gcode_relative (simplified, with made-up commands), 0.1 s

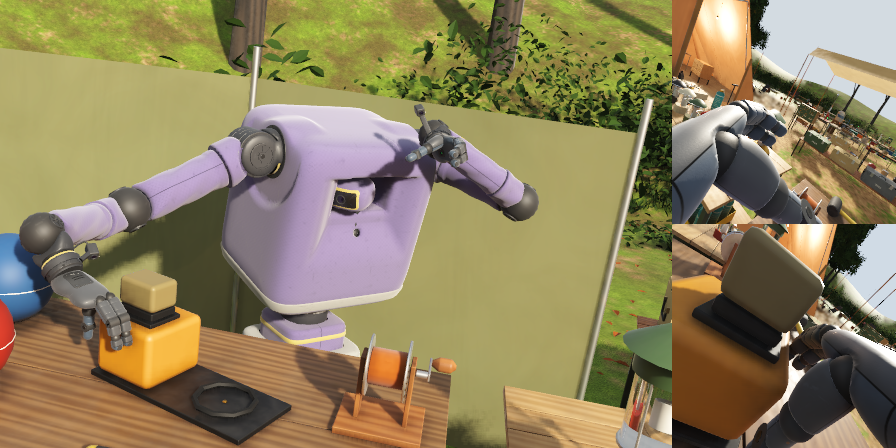R 441 -689 82, 21 16 -96, 94 25 25, 83, tips 17 -11 104, 26 92 107, 7 92 107. L 459 -43 383, 34 -89 -30, -94 -30 -19, 83, tips 17 11 104, 26 -92 107, 7 -92 107. Camera 1522 -1033 617, -78 57 -27, 56 82 12

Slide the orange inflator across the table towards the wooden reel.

T1 G91 G1 X-0.9 Y5.2 Z0.1
